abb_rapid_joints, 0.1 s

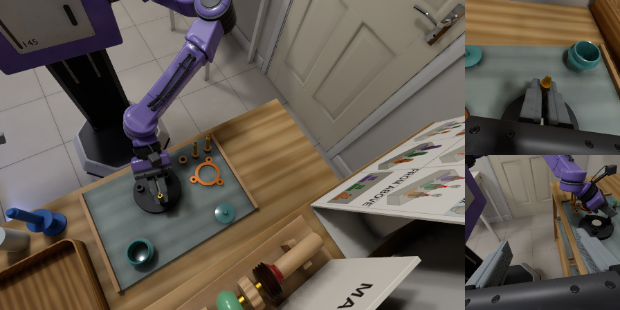R joints 139 99 48 134 -15 -72 134, 352 -170 263, 1 92 -40, 100 1 5, 94. L joints 101 32 62 105 20 59 74, 623 72 94, 76 -15 -63, -20 -98 0, 11. Torso joints 667. Camera 822 87 781, -29 29 -91, 49 86 12
T_ROB_R: MoveAbsJ [139.4,99.5,47.8,133.7,-14.9,-71.6,133.7], vmax, fine, tool0;
T_ROB_R: g_MoveTo 94.0;
T_ROB_L: MoveAbsJ [100.9,32.5,61.8,104.5,19.9,59.2,74.3], vmax, fine, tool0;
T_ROB_L: g_MoveTo 10.6;
Set_torso [667.2];

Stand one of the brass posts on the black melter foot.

T_ROB_R: MoveAbsJ [139.4,99.4,47.8,133.7,-14.9,-71.6,133.6], vmax, fine, tool0;
T_ROB_L: MoveAbsJ [100.8,32.4,61.8,104.4,19.9,59.1,74.4], vmax, fine, tool0;
T_ROB_L: g_MoveTo 0.4;
